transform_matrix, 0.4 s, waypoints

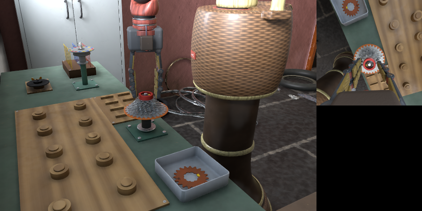R 452 346 133, 0 0 -100, 100 -3 0, 54. Camera 554 1088 421, -17 -90 -41, -98 18 0
matrix: 0.028 1.000 -0.001 0.452 1.000 -0.028 -0.004 0.346 -0.004 -0.001 -1.000 0.133; gripper: 0.054

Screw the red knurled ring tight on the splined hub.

matrix: -0.272 0.962 -0.001 0.452 0.962 0.272 -0.005 0.346 -0.005 -0.003 -1.000 0.133; gripper: 0.032
